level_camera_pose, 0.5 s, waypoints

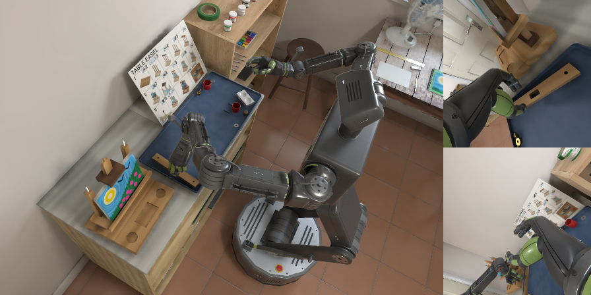R 239 985 1036, -67 -23 -70, -73 6 68, 51, tips 15 14 124, 23 79 125, 6 79 125, -10 40 66, -21 39 60. L -55 1210 666, 10 99 -8, 56 1 83, 38, tips 15 -20 125, 24 -74 126, 6 -73 125, -10 -40 66, -21 -39 59. Base. Camera 1276, 8 84 54, 100 -10 0
R560746509433477430427506568051t500500500i500500500m500500500r500500500l500500500 L486802417510599492556501583038t500500500i500500500m500500500r500500500l500500500 B500500500

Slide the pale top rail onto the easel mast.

L483814418511599492556501583038t500500499i500500499m500500499
